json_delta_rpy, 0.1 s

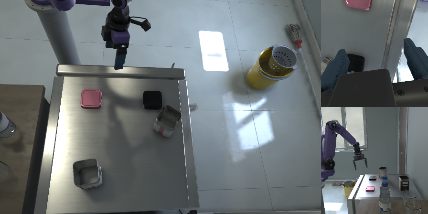R 313 281 1031, 18 -13 -97, -94 -32 -13, 94. Camera 813 323 1726, -40 14 -91, 5 99 14

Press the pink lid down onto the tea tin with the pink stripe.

{"arm": {"position": {"x": 2.4, "y": -7.0, "z": -7.5}, "rotation": {"roll": -1.8, "pitch": -1.1, "yaw": 3.8}}}
